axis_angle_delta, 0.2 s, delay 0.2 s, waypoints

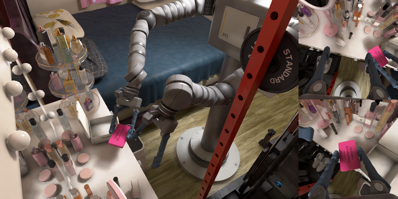R 760 20 90, 60 42 -68, 57 -82 0, 64. L 746 186 163, 53 0 -85, 0 -100 0, 124. Camera 946 525 787, -40 -60 -69, -83 56 -1

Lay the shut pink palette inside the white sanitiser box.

right position: -0.2 -1.8 0.2; rotation: 0.04 -0.03 -1.00 11.0; gripper: 5.8
left position: 0.0 0.0 -0.1; rotation: 0.99 -0.02 0.13 0.2
